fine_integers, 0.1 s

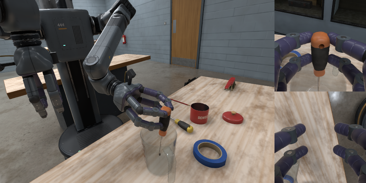R 662 -210 266, 0 0 -100, -100 7 0, 48, tips 22 -33 176, 22 33 176, -22 33 176, -22 -34 176. L 881 57 219, 90 33 -30, 34 -94 0, 19, tips 22 18 174, 22 -20 175, -22 -22 175, -22 22 175. Camera 1136 -190 454, -78 49 -40, 56 82 -8
66215,-21023,26565,-21355,23007,-49,4756,2211,-3339,17604,2211,3337,17582,-2211,3337,17582,-2211,-3365,17575,88117,5655,21855,-23392,-4154,-17258,1906,2209,1831,17432,2211,-1995,17479,-2211,-2241,17537,-2211,2236,17500

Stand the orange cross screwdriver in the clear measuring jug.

66188,-21035,26580,-21355,23008,-42,4719,2211,-3339,17609,2211,3328,17639,-2211,3328,17640,-2211,-3339,17639,88065,5727,18959,-23407,-4132,-17279,409,2210,389,16802,2211,433,16351,-2211,547,16247,-2211,-371,16400
